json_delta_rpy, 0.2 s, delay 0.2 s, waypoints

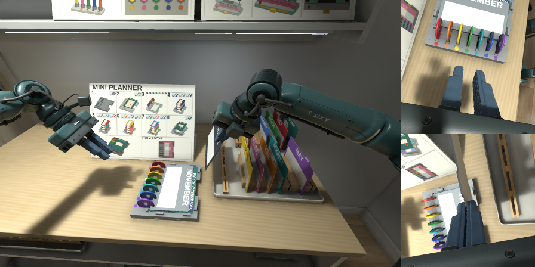R 518 -110 184, 38 30 -87, -16 -91 -39, 1. L 516 221 161, -8 -58 -81, -99 14 -1, 15. Base. Head -6 35. Camera 117 -9 491, 81 -9 -57, -11 -99 0

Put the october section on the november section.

{"right": {"position": {"x": -45.6, "y": 36.4, "z": 0.2}, "rotation": {"roll": 8.8, "pitch": -1.9, "yaw": -0.1}, "grip": 0.00}, "left": {"position": {"x": -0.2, "y": 0.2, "z": 0.3}, "rotation": {"roll": 0.0, "pitch": 0.0, "yaw": 0.9}}, "head": {"pan": 0.1, "tilt": 0.0}}
